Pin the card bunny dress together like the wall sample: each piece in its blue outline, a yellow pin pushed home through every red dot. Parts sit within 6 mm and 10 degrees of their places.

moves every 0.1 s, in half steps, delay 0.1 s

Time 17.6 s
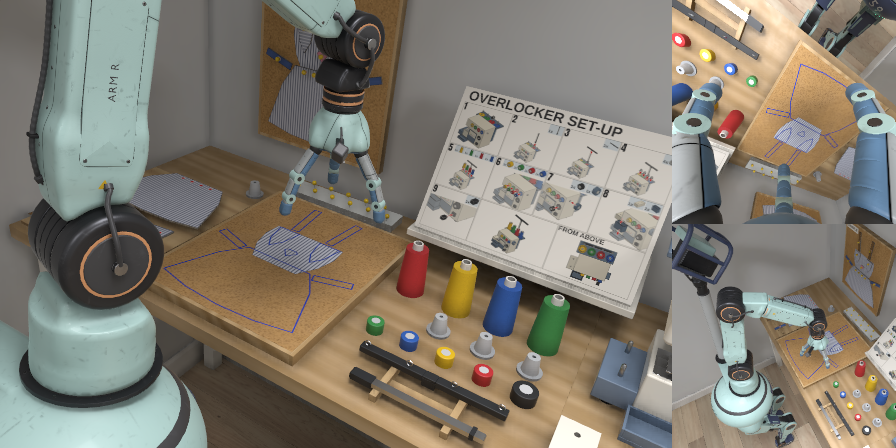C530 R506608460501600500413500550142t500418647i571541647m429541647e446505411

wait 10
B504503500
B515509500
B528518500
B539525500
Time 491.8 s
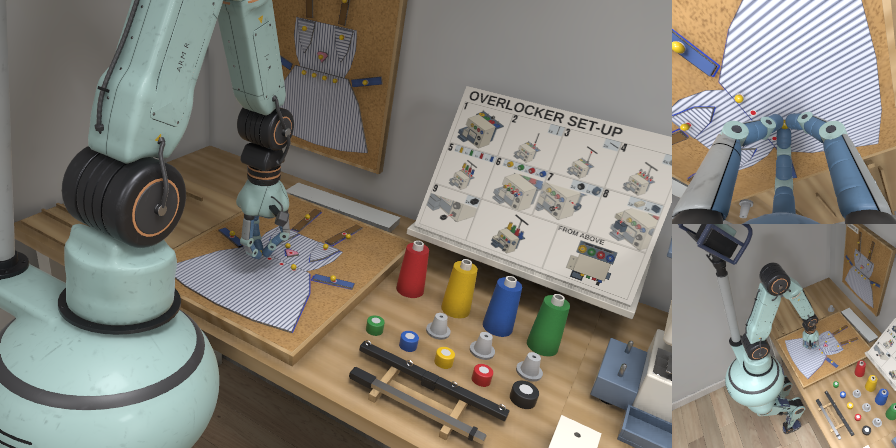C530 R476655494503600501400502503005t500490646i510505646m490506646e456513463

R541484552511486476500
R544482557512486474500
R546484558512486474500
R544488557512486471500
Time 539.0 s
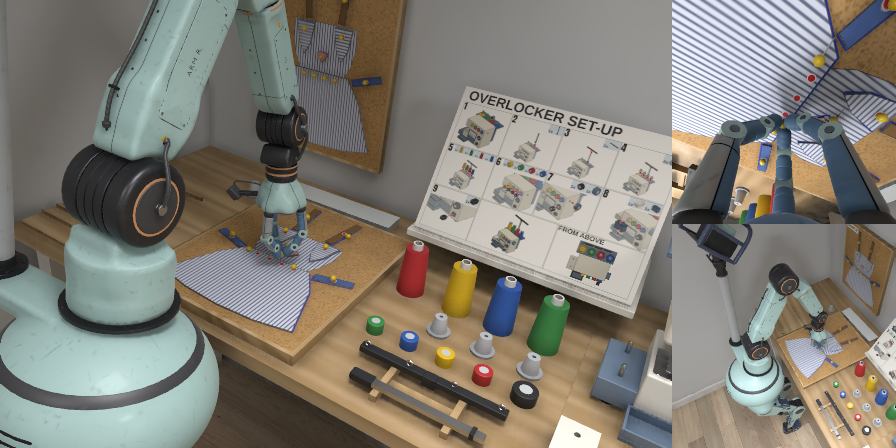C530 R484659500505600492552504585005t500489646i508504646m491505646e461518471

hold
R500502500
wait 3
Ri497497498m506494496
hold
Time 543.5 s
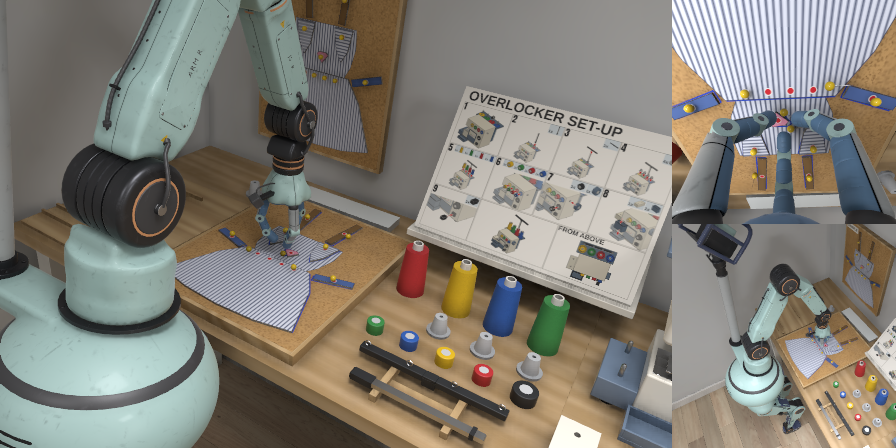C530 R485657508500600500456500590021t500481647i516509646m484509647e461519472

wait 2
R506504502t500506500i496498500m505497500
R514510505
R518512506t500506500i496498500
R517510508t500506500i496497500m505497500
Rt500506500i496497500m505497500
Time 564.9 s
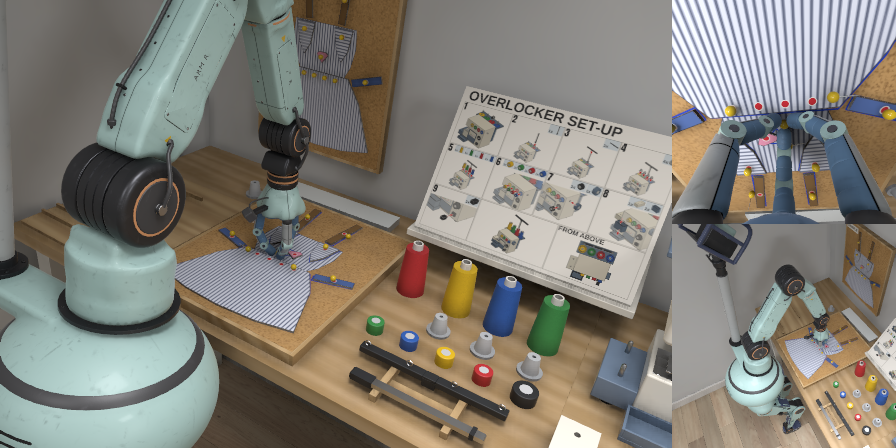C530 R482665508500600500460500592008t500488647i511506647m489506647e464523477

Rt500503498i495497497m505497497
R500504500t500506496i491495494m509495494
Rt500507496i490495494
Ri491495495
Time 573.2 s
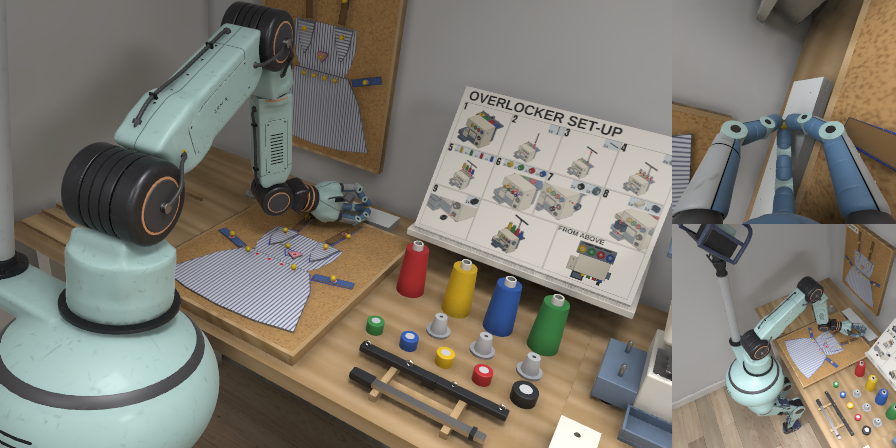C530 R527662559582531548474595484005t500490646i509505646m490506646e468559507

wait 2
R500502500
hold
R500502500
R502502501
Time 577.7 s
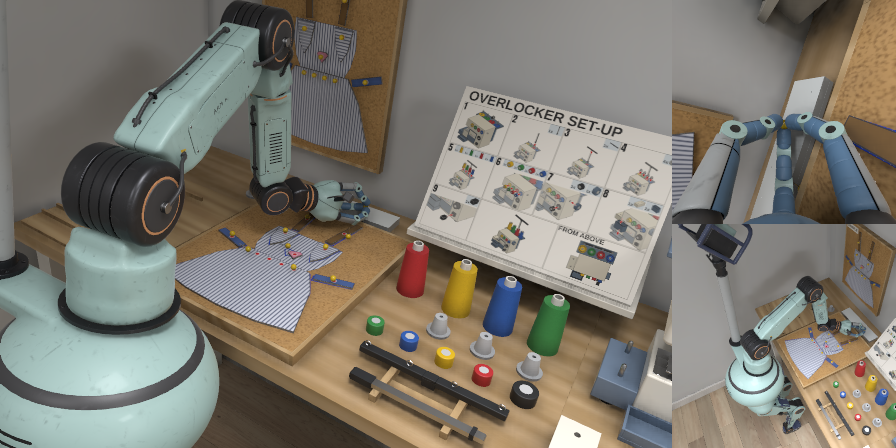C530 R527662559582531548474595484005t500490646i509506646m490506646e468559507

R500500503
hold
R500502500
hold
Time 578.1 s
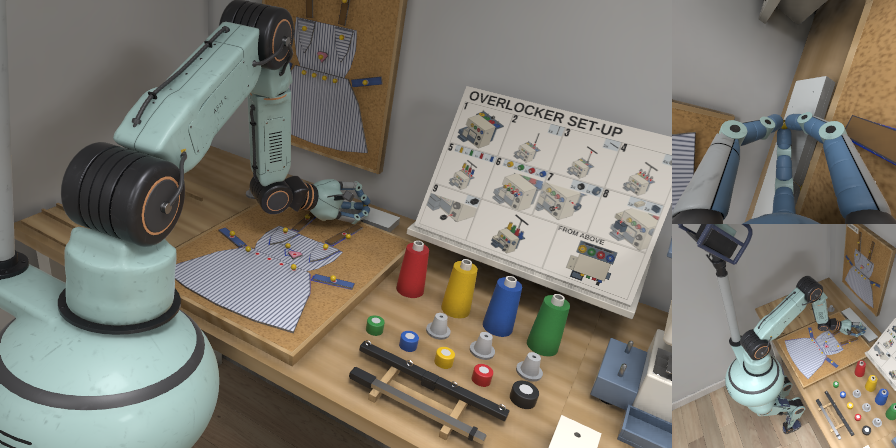C530 R527662560582531548474595484005t500490646i509506646m490506646e468559507

R500502500
R500502500
R500502500
hold
R500502500
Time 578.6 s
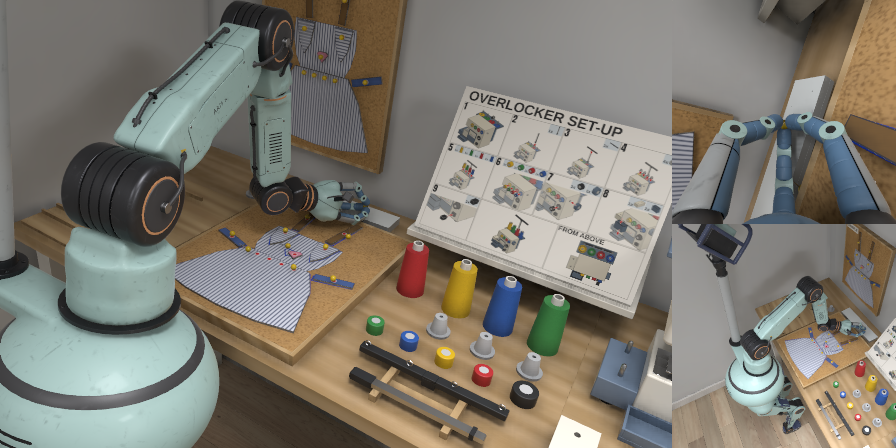C530 R527662559582530548474595484006t500489646i509505646m490506646e468559507

hold
R501502498
R501500498
R502498501
R500498503
R500498503
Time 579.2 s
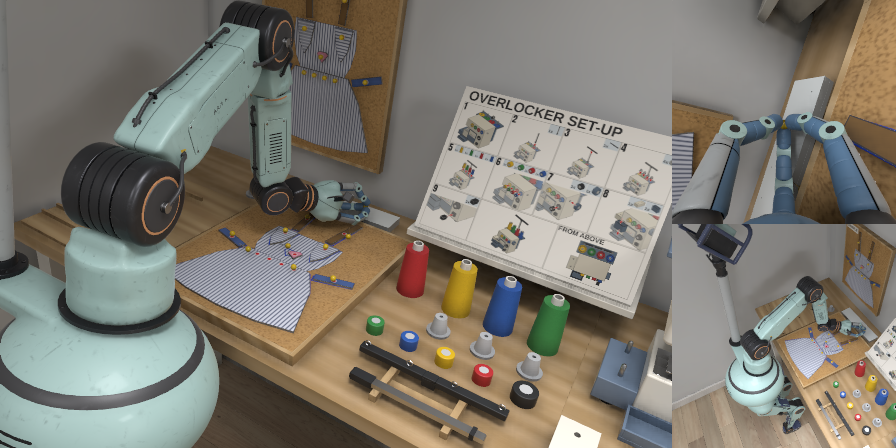C530 R527662560582531548474595484005t500490646i509505646m490506646e468559507

R502496504
hold
hold
R500502500
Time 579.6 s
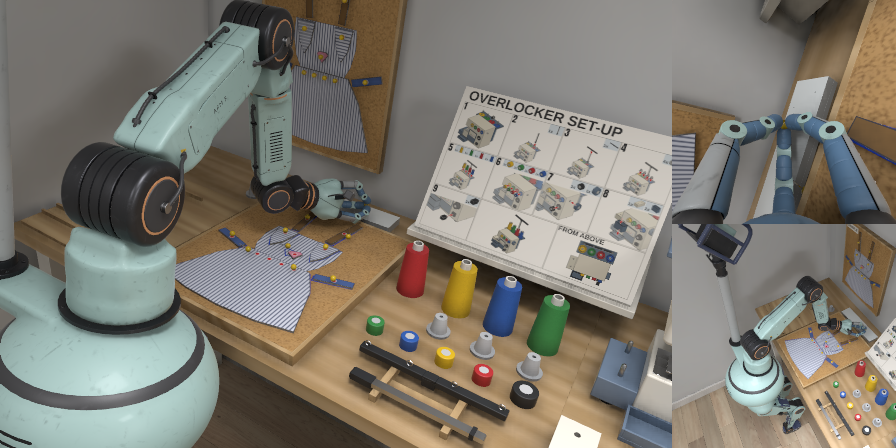C530 R527662560582531548474595484005t500490646i509505646m490506646e468559507

hold
R500502500
R500502500
R500502500
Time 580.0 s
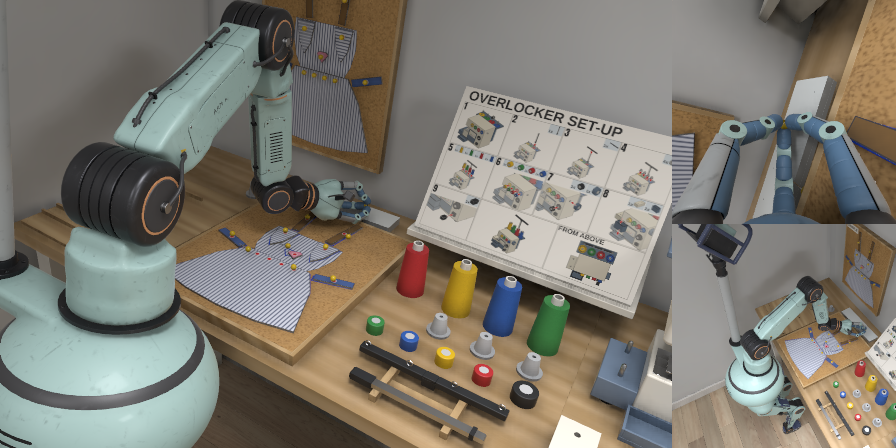C530 R527662560582531548474595484005t500490646i509505646m490506646e468559507

R500502500
R500502500
hold
R500502500
R498502499
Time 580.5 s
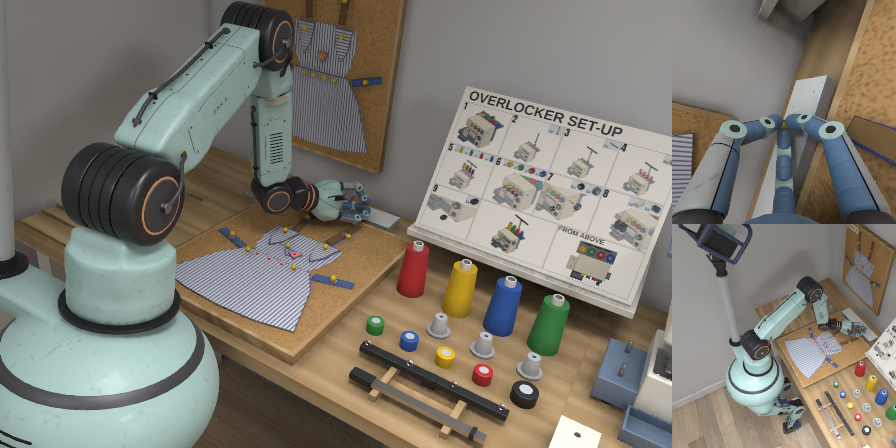C530 R527662560582530548474595484005t500490646i509505646m490506646e468560507

R500502497
R501500498
R503498500
R504498501
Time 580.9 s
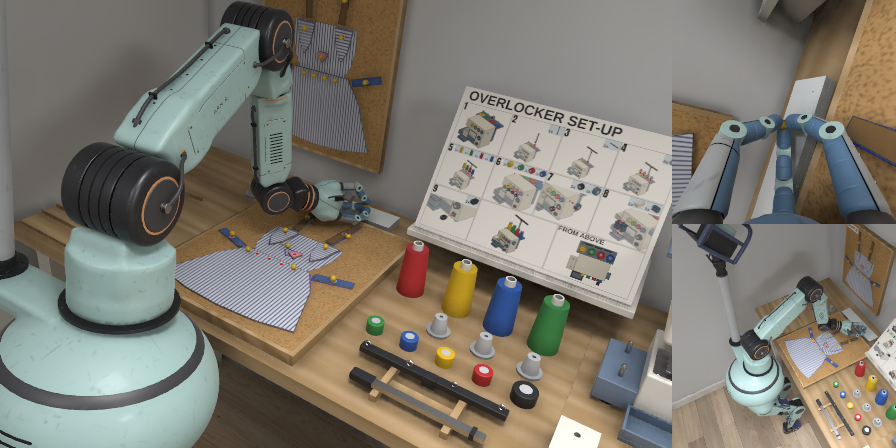C530 R527662560582531548474595484005t500490646i509505646m490506646e468559507

hold
R501496498
Rt499506497i492495495m509496495
hold
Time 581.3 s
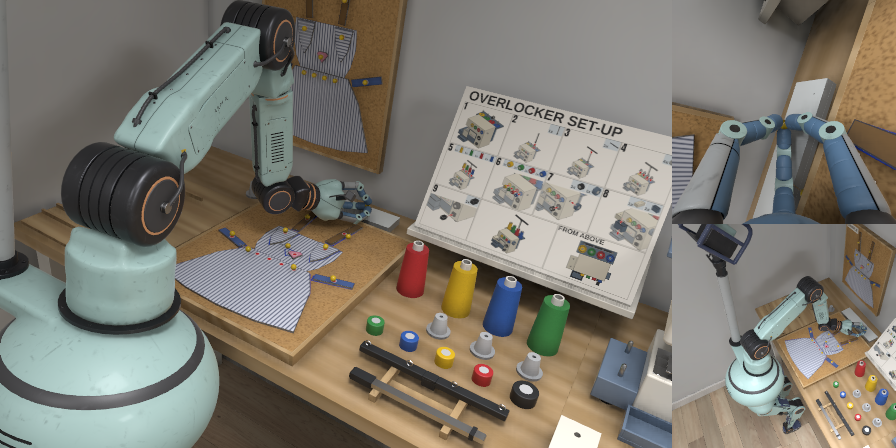C530 R528662560582531548474595484005t500490646i509505646m490506646e469559507

R500502500
hold
R500502500
R500502500
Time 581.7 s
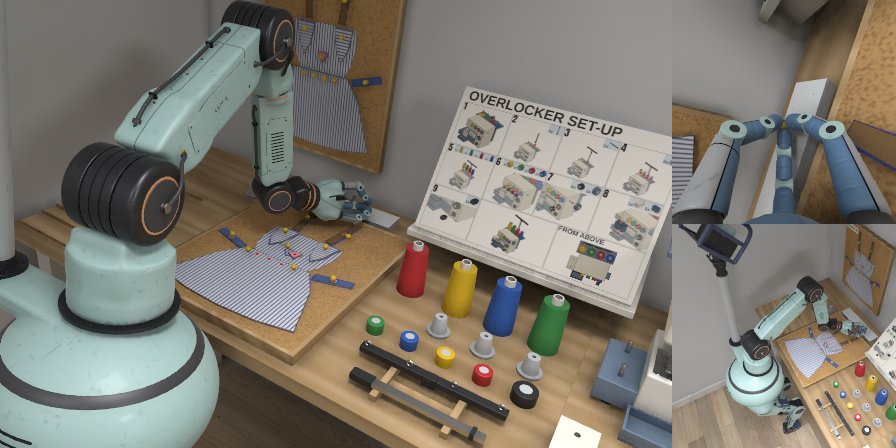C530 R528662560582531548474595484005t500490646i509505646m490506646e469559507

hold
R500502500
hold
R500502500
hold
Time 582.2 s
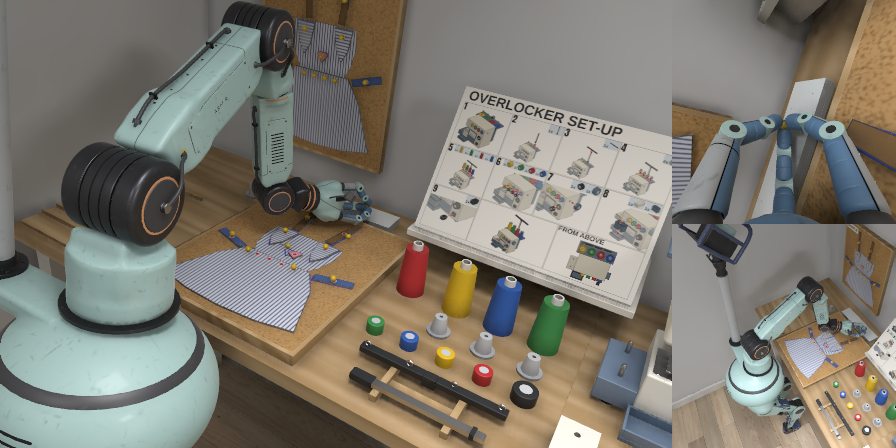C530 R528662560582530548474595484005t500489646i509505646m490506646e469560507

R500502500
R499502502
R500500500
R502498497
hold
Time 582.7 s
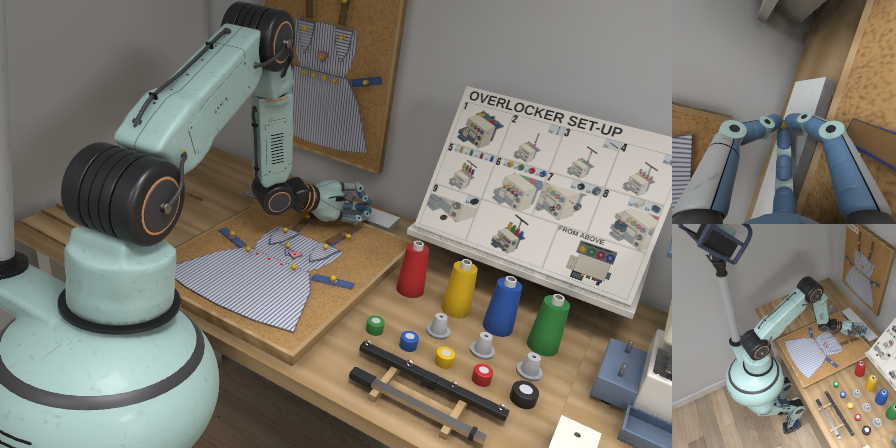C530 R528662560582531548474595484005t500489646i509505646m490506646e469559507

R500496500
R498496499
hold
hold
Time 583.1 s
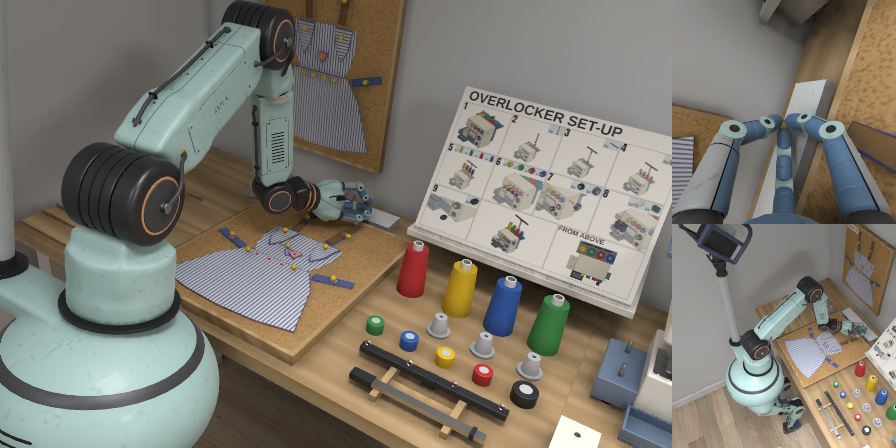C530 R528662559582531548474595484005t500489646i509505646m491506646e469559507

R502502501
hold
R500502500
hold
R500502500
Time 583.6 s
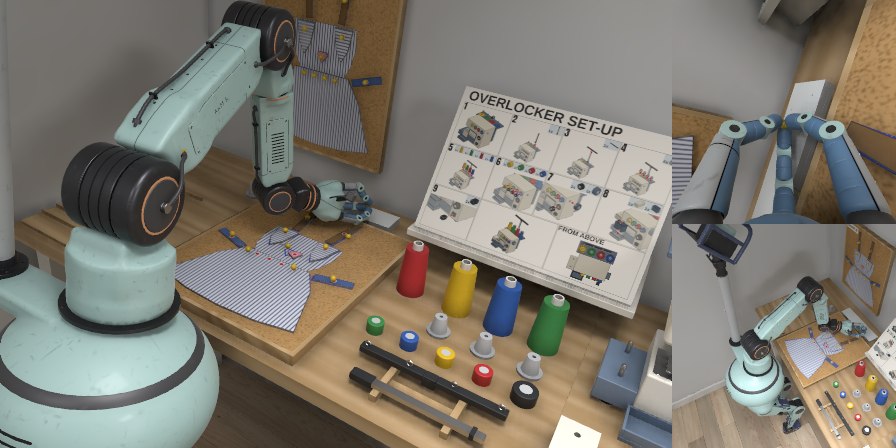C530 R528662559582531548474595484005t500489646i509505646m491506646e469559507

R500502500
R500502500
R500502500t499506498i490496495
hold
R500502500
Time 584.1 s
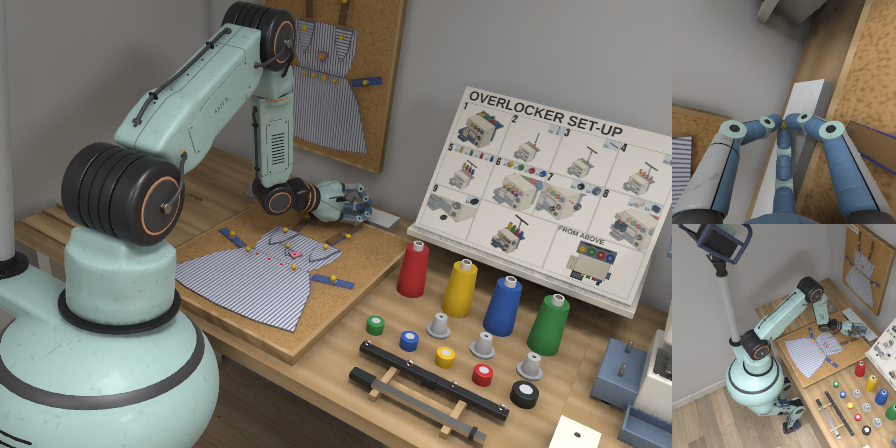C530 R528663559582530548474595484006t500489646i509505646m491506646e469560507

R498500499
R498498496
hold
R499498502
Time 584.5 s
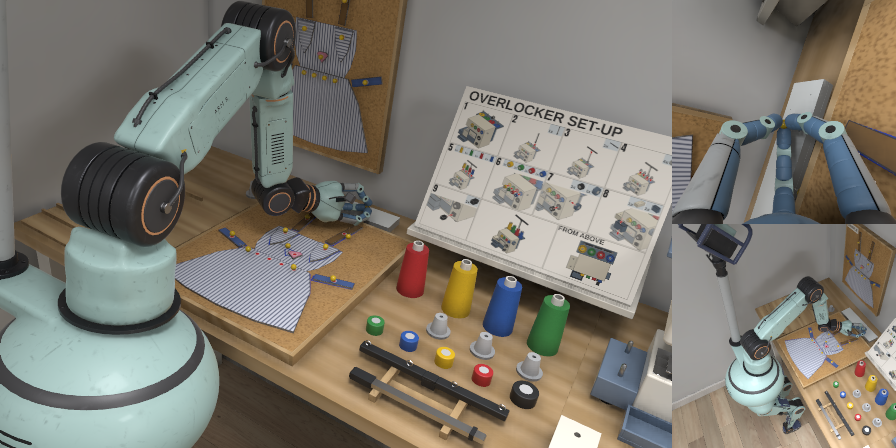C530 R528662559582531548474595484005t500489646i509505646m490506646e469559507

R497496500
hold
R498500499
R500502500
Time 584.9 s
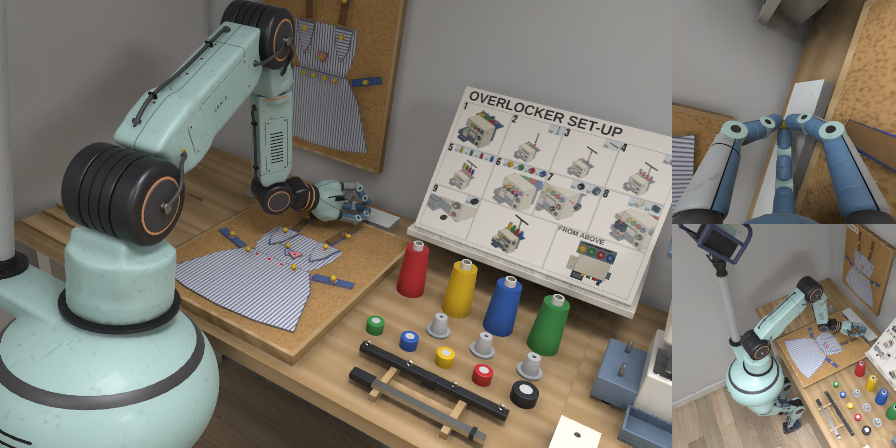C530 R527662559582531548474595484005t500489646i509505646m491506646e469559507

R500502500
R500502500
R500502500
R500502500
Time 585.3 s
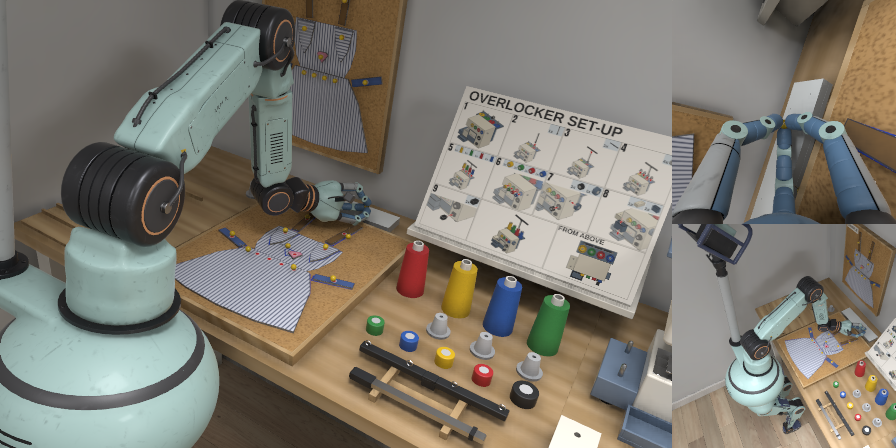C530 R527662559582531548474595484005t500489646i509505646m491506646e469559507

R500502500t499506497i491496495m508495496
R500502500
hold
hold
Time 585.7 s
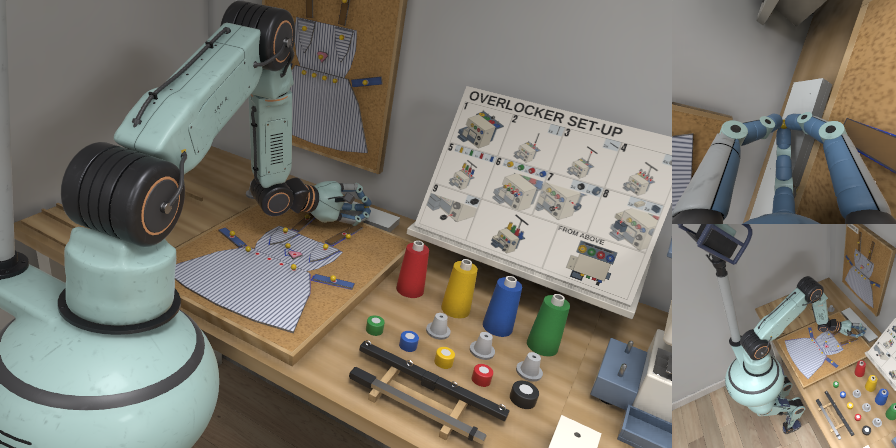C530 R527662559582530548474595484005t500489646i509505646m490505646e469559507

R500500500
R500498500
R497498500
R497496500
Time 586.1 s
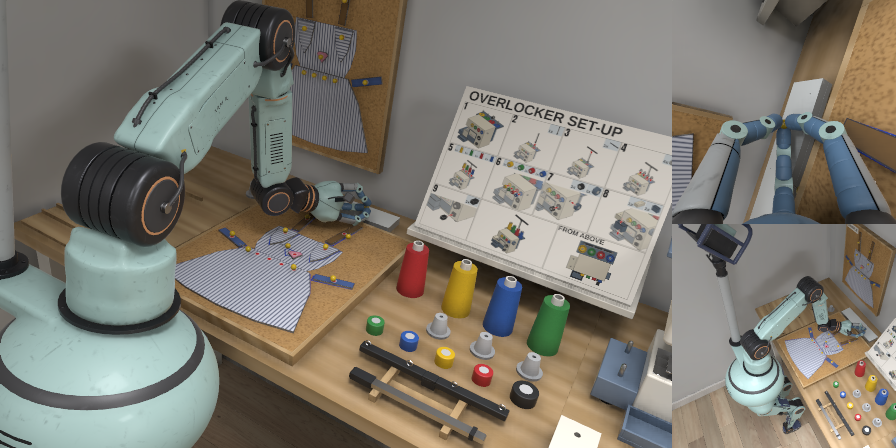C530 R527662559582531548474595484005t500489646i509505646m490505646e468559507

R499496502
R499498502
hold
R500502500
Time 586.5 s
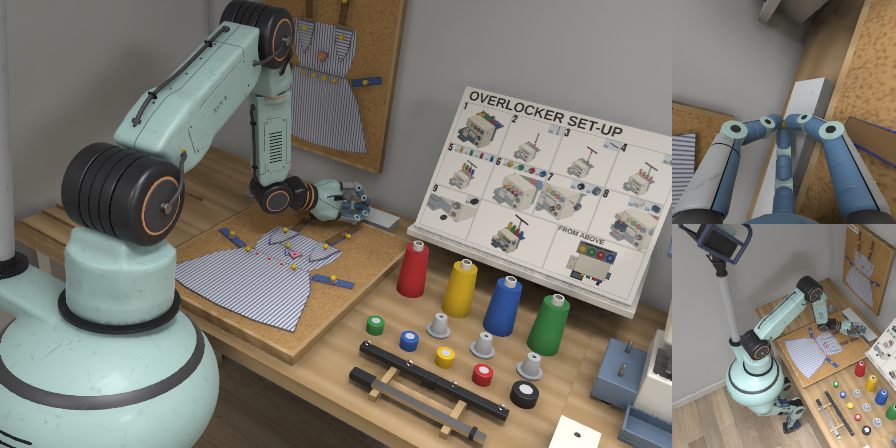C530 R527662559582531548474595484005t500489646i509505646m490505646e468559507

hold
R500502500
R500502500
R500502500
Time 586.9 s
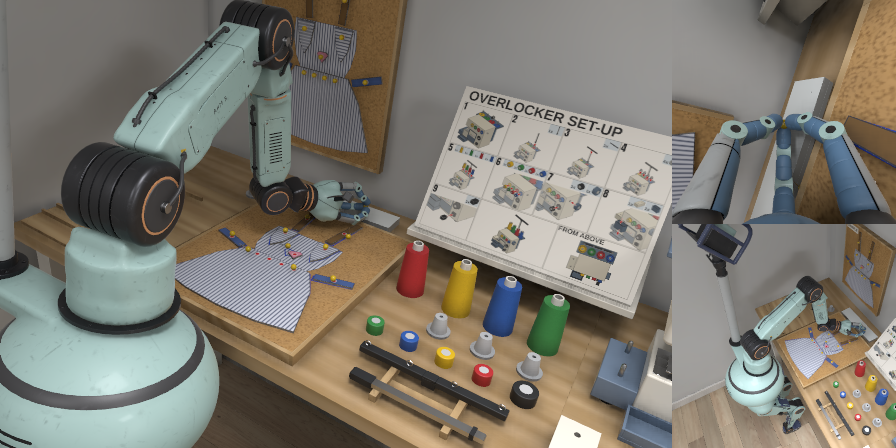C530 R527662559582531548474595484005t500489646i509505646m490505646e468559507

R500502500
hold
R500502500
hold
R501502498
hold
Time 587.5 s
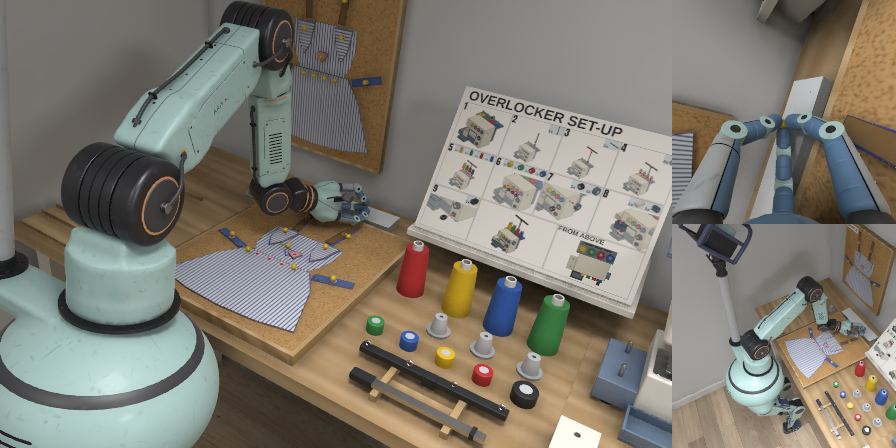C530 R527663559582530548474595484005t500489646i509505646m490505646e468559507

R499498502t499507496i492496495m509497495
hold
R500498503
R499496504
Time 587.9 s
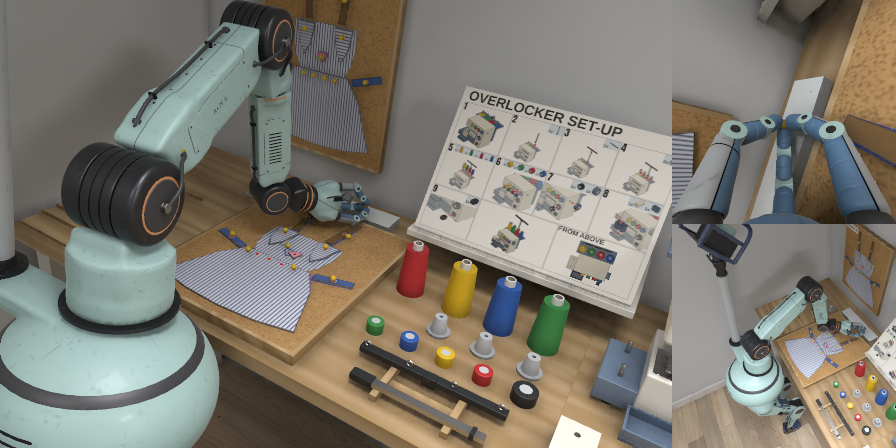C530 R527662559582531548474595484005t500490646i509506646m491506646e468559507

hold
hold
R500502500
hold
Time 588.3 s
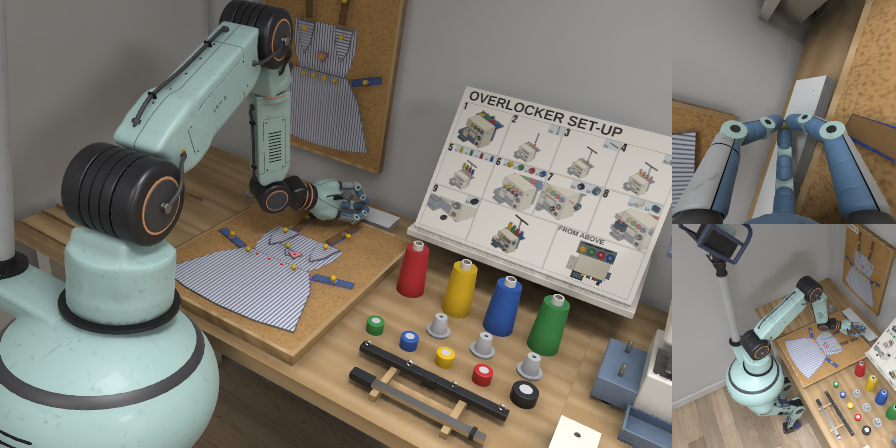C530 R526662560582531548474595484005t500490646i509506646m491506646e468559507

R500502500
hold
R502502501
hold
hold
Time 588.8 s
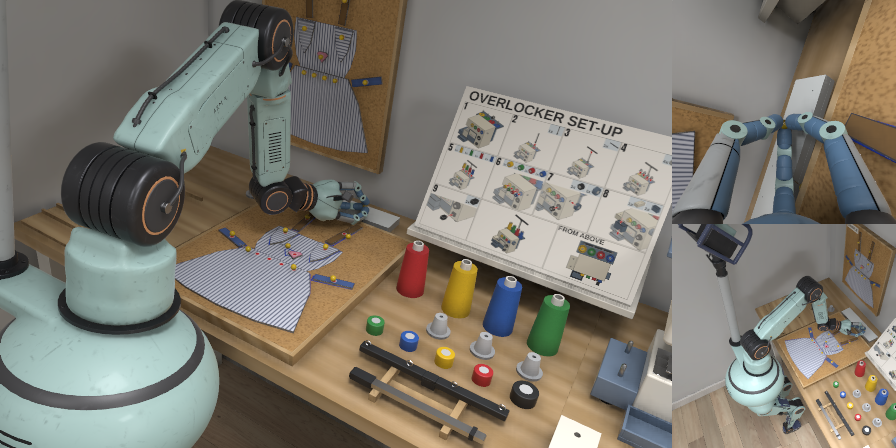C530 R527662560582531548474595484005t500490646i509506646m491506646e468559507

hold
hold
R500498500
R502498497
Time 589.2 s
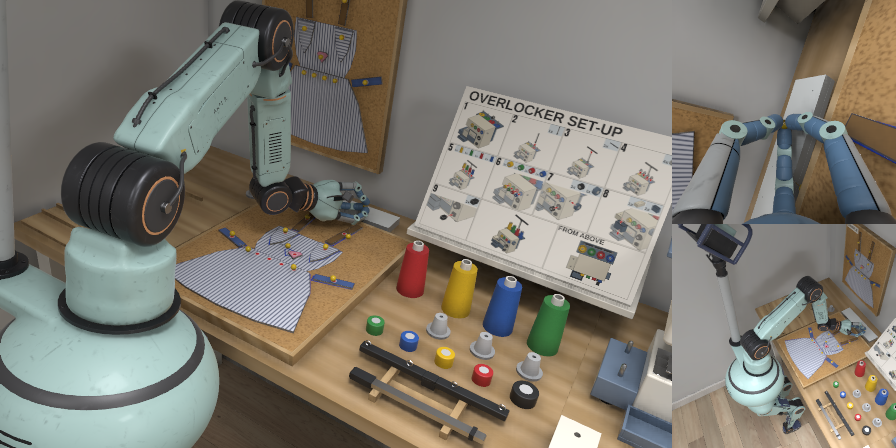C530 R527662560582531548474595484005t500490646i509506646m491506646e468559507

R505498496
hold
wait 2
R500502500
hold
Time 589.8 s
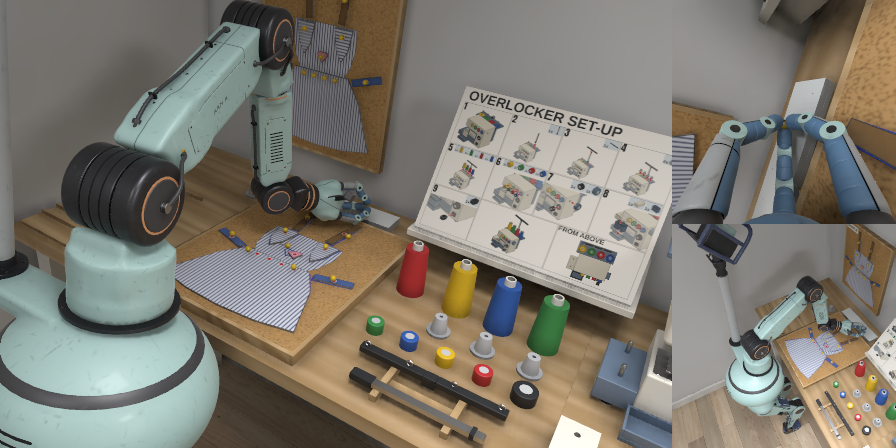C530 R527662559582531548474595484005t500490646i509506646m491506646e468559507

R500502500t499506497m508495495
R500502500
R500504500
hold
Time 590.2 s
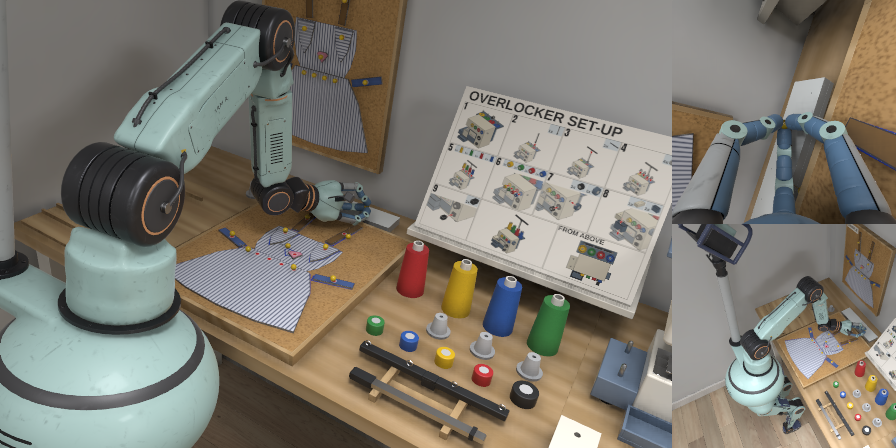C530 R527663559582531548474595484005t500490646i509506646m490506646e469560507

R500502500
R500504500
hold
R500500500
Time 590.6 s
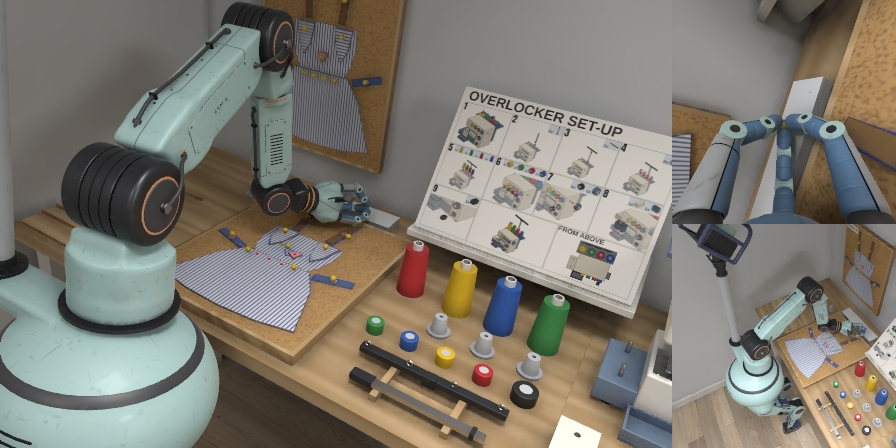C530 R527663559582531548474595484005t500490646i509505645m490506645e469560507

hold
hold
hold
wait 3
R500500500500500503500
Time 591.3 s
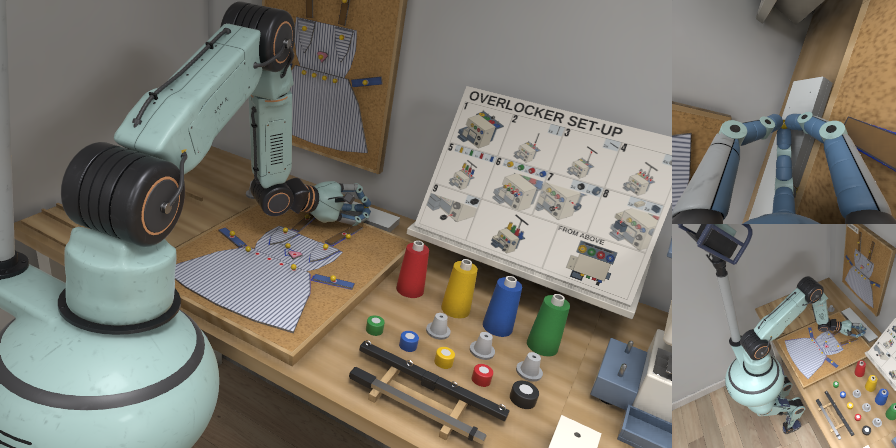C530 R527663559582531548474595484005t500490646i509505645m490506645e469560507

R500502500498500506500
R500502500497500508500
R500502500495500506500
R500502500495500506500
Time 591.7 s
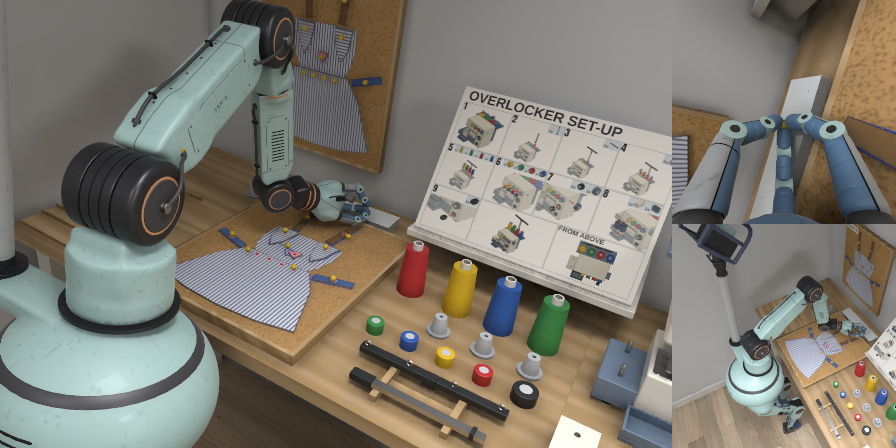C530 R527663559580536548469593482005t500490646i509505645m490506645e469558506

R502500501497500508500
R502500501497500508500
R500502500497500508500
R500502500496500505500
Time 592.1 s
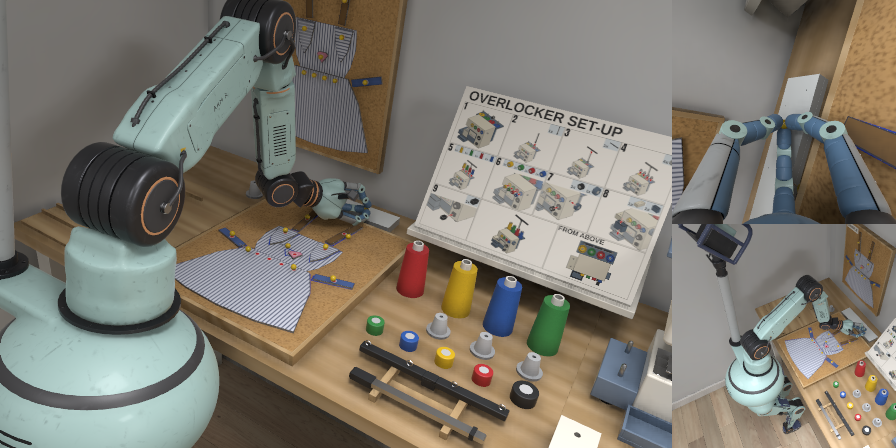C530 R527664559578541547464591479005t500490646i509505645m491506645e469555505

R500502500
hold
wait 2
R500498500t500504498i495497497m505497497
Rt500501500i499499500m501499500
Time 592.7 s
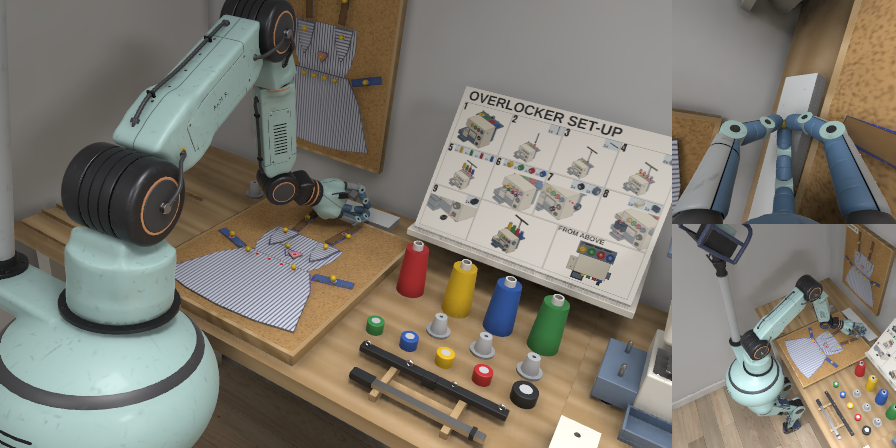C530 R527664559578542546464591478005t500490646i509505645m491506645e469555505

Rt500498500i501501500m499501500
R498498499t500496500i503502500m497502500
R491492495t500494500i505503500m495503500
R486484492t500494500i506503500m494503500
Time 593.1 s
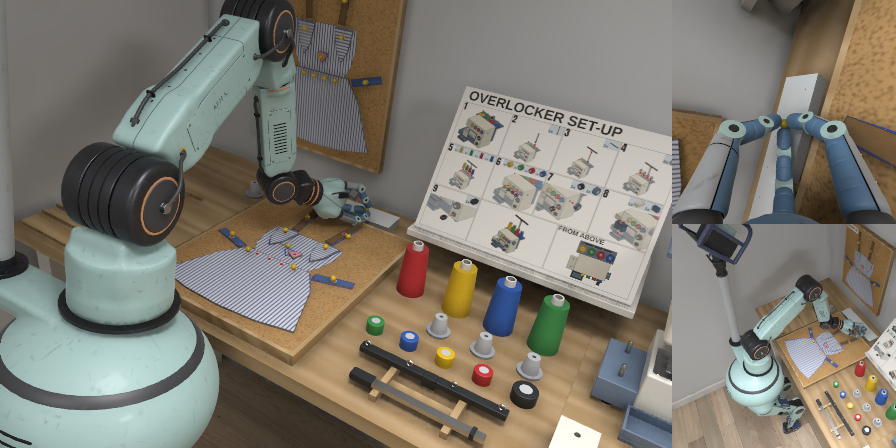C530 R527664559578542546464591478010t500487646i511507646m489507646e468554504

R483470489m496502501
R481456488502500501500i502501501
R485448491505504506500
R489448494507508513500
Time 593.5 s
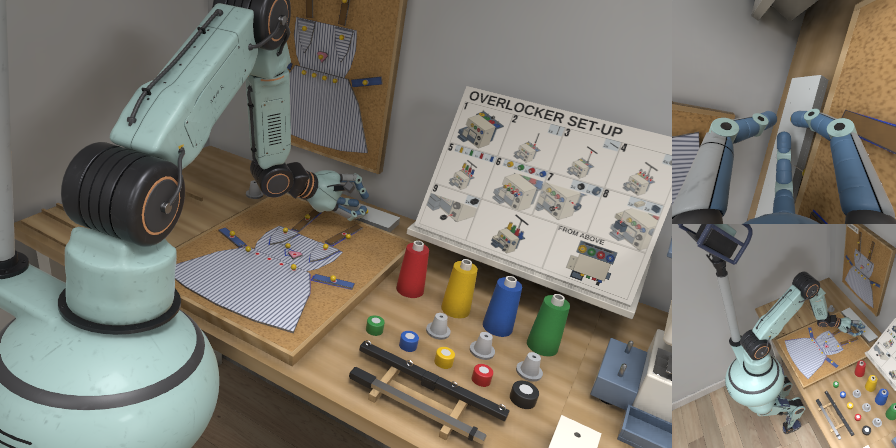C530 R523656557578542546463591479021t500482646i516509646m484509646e465545500

R497466498513512520500
R501490498516514525500
R503502502518516526500
R503502502518516526500t500500501
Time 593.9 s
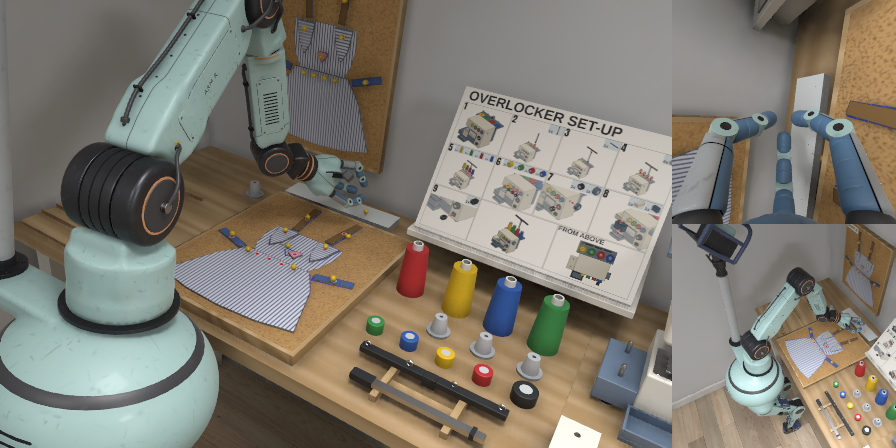C530 R522651556574550544448585492021t500482646i516509647m484509647e464539496

R503502502518518526500
R503502502516518525500
R505502504515518527500
R506502502515520527500
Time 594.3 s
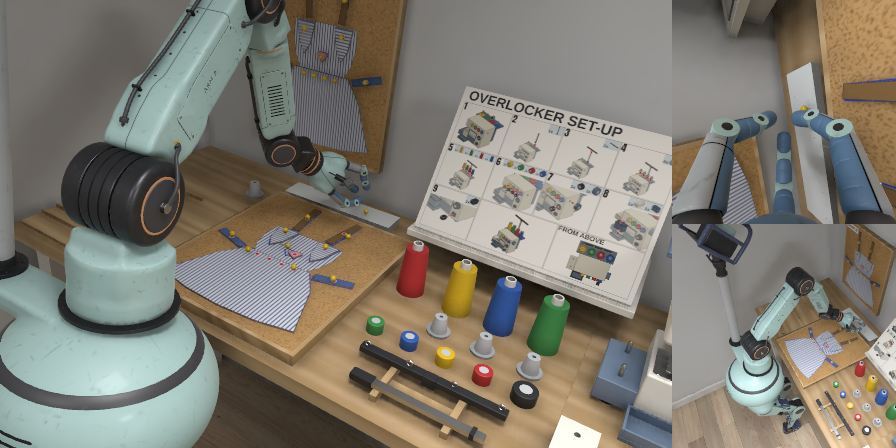C530 R523651557570559541432573511021t500482647i516509647m484509647e465537493

R504502501516522525500
R503502502514522524500
R503502502513522525500
R504502501513522525500
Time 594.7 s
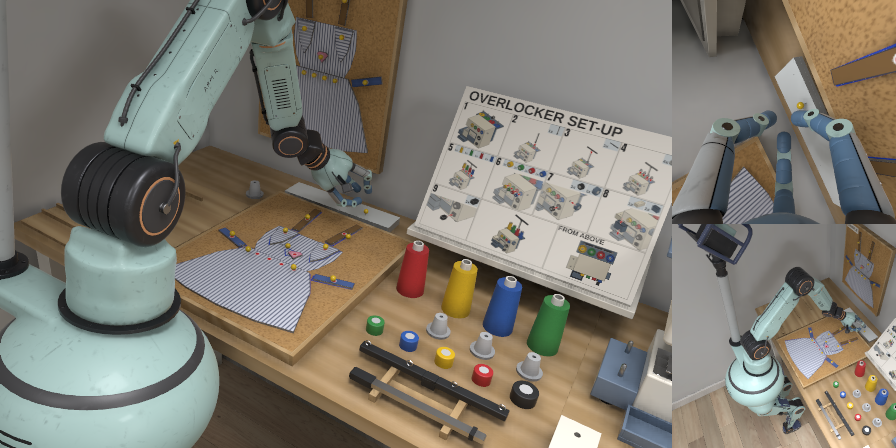C530 R524652557564567538423556530021t500482647i516509647m484509647e466536492

R504502501512522524500
R504502501512524524500
R503502502513524523500
R505502504513524523500
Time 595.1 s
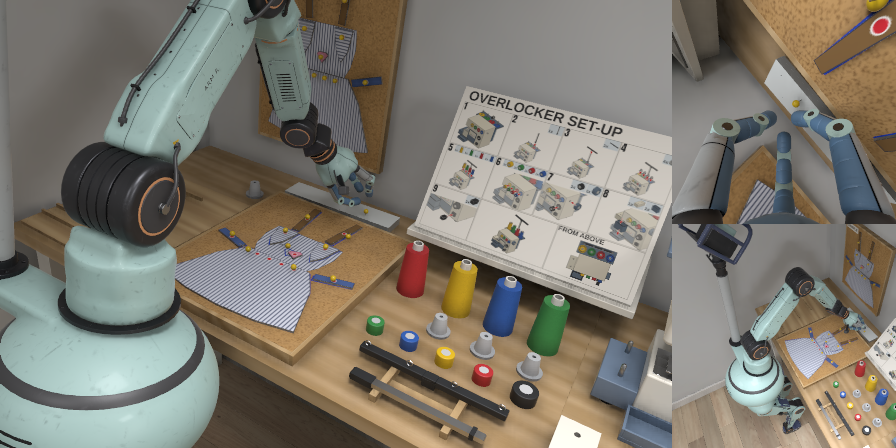C530 R524653557557575534421538549021t500482647i516509647m484509647e467535490

R504504501510526523500
R504502501510526523500
R503502502509526522500
R503502502509526522500
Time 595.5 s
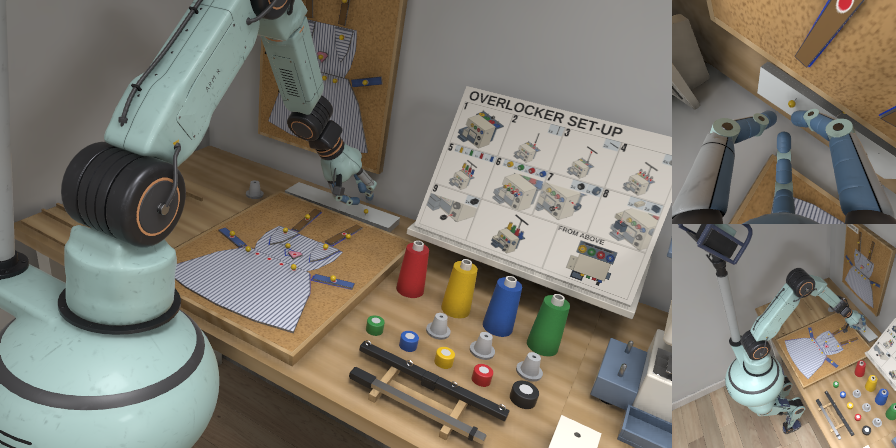C530 R525653558550581530428520566021t500482647i516509647m484509647e468535490

R503504502509528522500
R504504501507528520500
R504504501507530520500
R503502502506530522500
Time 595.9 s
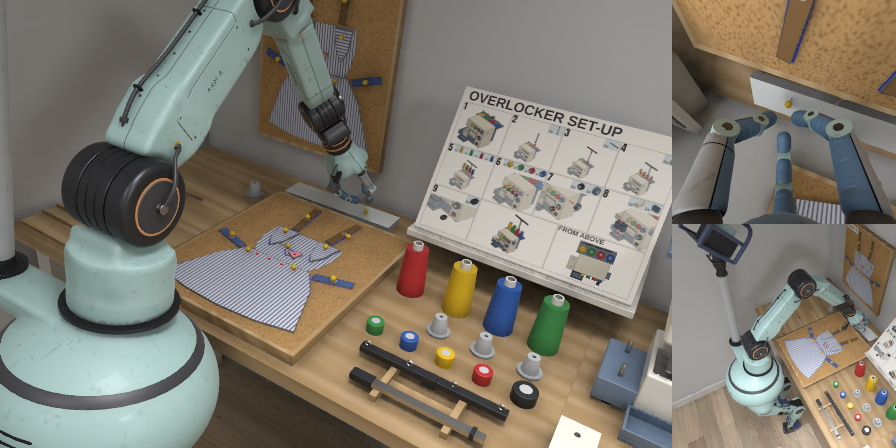C530 R526654558542587525441505581021t500482647i516509647m484509647e470537490

R503502502506530522500
R503504502505530519500
R503504502504530518500
R503502502504530518500
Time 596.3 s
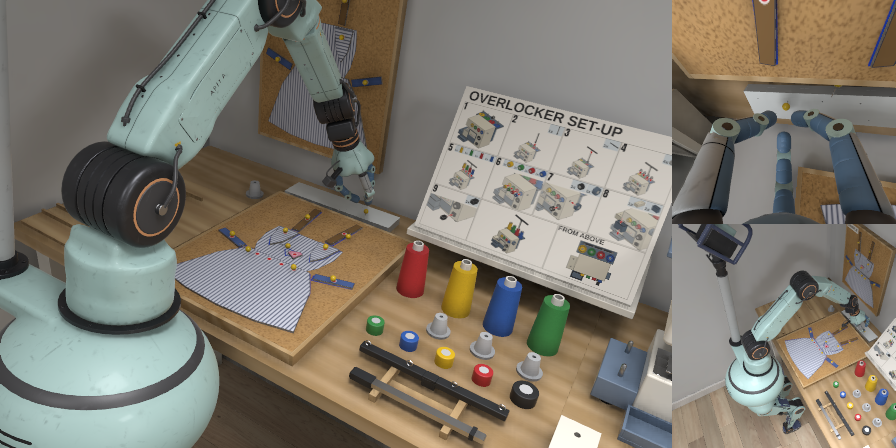C530 R527655559534592520461494592021t500482647i516509647m484509647e472539491

R503502502504530518500
R503504502503532520500
R503504502501532518500
R503504502499532517500
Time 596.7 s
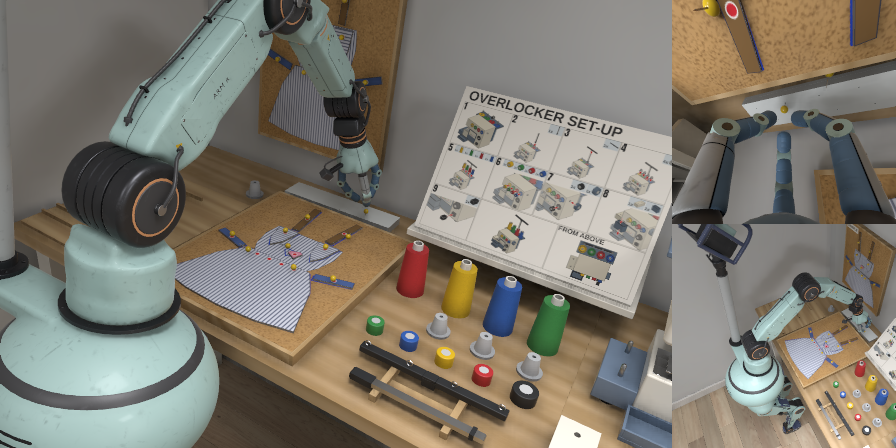C530 R527656559525596515485489598021t500482647i516509647m484509647e475542492

R504502501501532516500
R506502502501532516500
R506502502498532516500
R505502504498532516500
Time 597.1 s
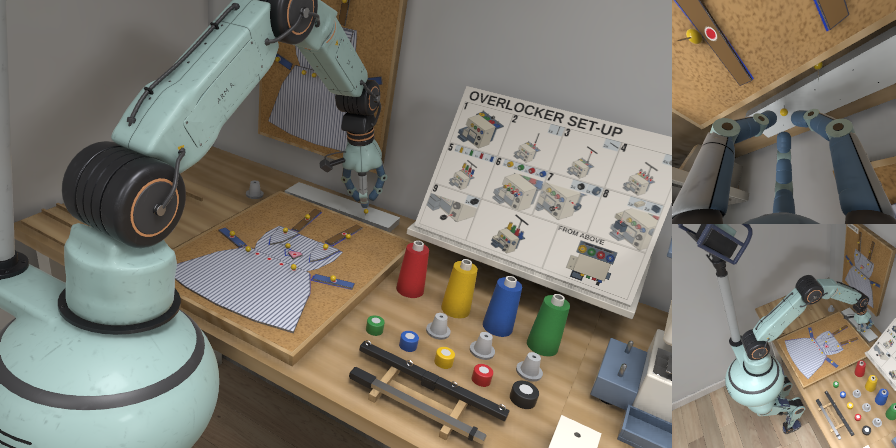C530 R528656559516598510510488599021t500482647i516509647m484509647e478546494

R503504502496532515500
R503504502496532515500
R506504502495532514500
R506502502496532512500
